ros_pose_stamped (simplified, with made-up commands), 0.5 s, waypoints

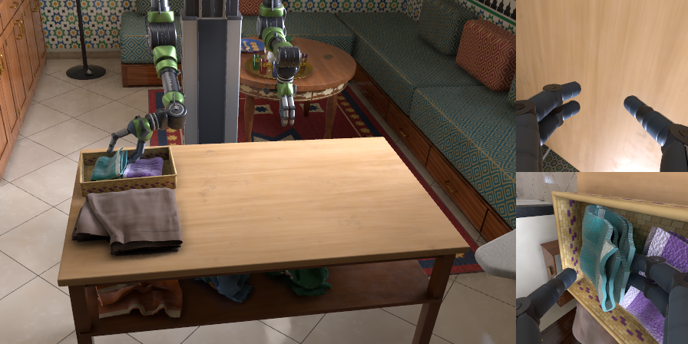R 496 -387 76, 19 -67 -72, -19 69 -69, 55, tips 0 -37 146, 12 35 147, -12 35 147. L 429 211 142, 50 -1 -87, -87 1 -50, 47, tips 0 33 146, 12 -31 147, -12 -32 147. Base. Camera 2204 -292 1036, -83 19 -52, 19 98 5
right_pose: {position: {x: 0.4957, y: -0.3867, z: 0.0758}, orientation: {x: -0.126, y: 0.919, z: -0.371, w: 0.050}}
right_gripper: {position: 0.0550}
right_thumb: {thumb_x: 0.0000, thumb_y: -0.0368, thumb_z: 0.1456}
right_index: {index_x: 0.0115, index_y: 0.0355, index_z: 0.1466}
right_middle: {middle_x: -0.0115, middle_y: 0.0351, middle_z: 0.1468}
left_pose: {position: {x: 0.4290, y: 0.2115, z: 0.1420}, orientation: {x: -0.680, y: 0.686, z: -0.184, w: 0.181}}
left_gripper: {position: 0.0473}
left_thumb: {thumb_x: 0.0000, thumb_y: 0.0331, thumb_z: 0.1458}
left_index: {index_x: 0.0115, index_y: -0.0311, index_z: 0.1467}
left_middle: {middle_x: -0.0115, middle_y: -0.0315, middle_z: 0.1466}
base: {forward: 0.0000, left: 0.0000, turn_left: 0.000}

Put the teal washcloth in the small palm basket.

right_pose: {position: {x: 0.4913, y: -0.3579, z: 0.0783}, orientation: {x: -0.126, y: 0.919, z: -0.371, w: 0.050}}
right_thumb: {thumb_x: 0.0000, thumb_y: -0.0364, thumb_z: 0.1452}
right_index: {index_x: 0.0115, index_y: 0.0348, index_z: 0.1466}
right_middle: {middle_x: -0.0115, middle_y: 0.0352, middle_z: 0.1466}
left_pose: {position: {x: 0.4290, y: 0.2114, z: 0.1420}, orientation: {x: -0.680, y: 0.686, z: -0.184, w: 0.181}}
left_gripper: {position: 0.0475}
left_thumb: {thumb_x: 0.0000, thumb_y: 0.0331, thumb_z: 0.1459}
left_index: {index_x: 0.0115, index_y: -0.0314, index_z: 0.1470}
left_middle: {middle_x: -0.0115, middle_y: -0.0316, middle_z: 0.1471}
